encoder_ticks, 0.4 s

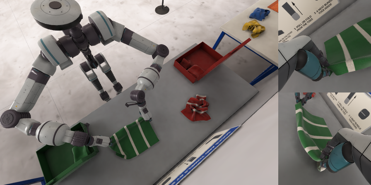R joints 81 64 -73 107 76 -48 -2, 684 -259 923, 0 0 -100, 72 69 0, 0, tips 21 49 152, 31 68 154, 6 65 153. L joints 77 41 -70 112 31 -80 66, 708 90 907, 0 1 -100, -100 1 0, 0, tips 22 -43 154, 30 -64 155, 6 -64 154. Torso joints 499. Base. Camera 942 -53 1988, -38 20 -90, 58 81 -7
2970,2773,1216,3271,2912,1506,2028,0,21,49,152,31,68,154,6,65,153,2919,2510,1247,3318,2405,1136,2795,0,22,-43,154,30,-64,155,6,-64,154,499,0,0,2048

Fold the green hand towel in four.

2992,2746,1226,3253,2908,1476,2052,0,25,78,139,29,49,146,7,57,150,2939,2532,1268,3322,2449,1145,2751,0,25,-77,140,28,-41,145,7,-54,149,499,0,0,2048
